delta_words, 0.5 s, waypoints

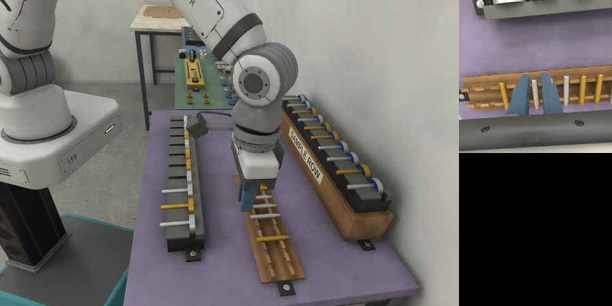R 51 344 357, -2 100 1, -16 -1 99, 14. Camera 404, 4 57 82, 100 -7 0

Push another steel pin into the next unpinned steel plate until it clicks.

R right 7 down 8 near 2 tipaway 0
